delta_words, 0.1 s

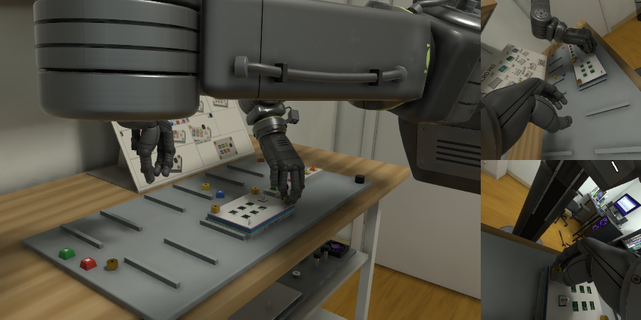R 97 312 777, 0 100 0, 45 0 -89, 7, tips 13 29 105, 21 49 106, 6 49 106, -9 35 51, -18 34 46. L -122 221 636, 0 100 0, -30 0 -95, 21, tips 13 -22 104, 20 -57 105, 5 -56 106, -8 -34 55, -18 -33 50. Base. Camera 361, 1 30 95, 100 -3 0

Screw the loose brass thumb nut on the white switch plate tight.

R down 1 away 1 close 7t504511497i497495498m499492498l500500500 L right 0 tipaway 0 open 1t500500500i500500500m500500500r500500499l499500499 B500500500
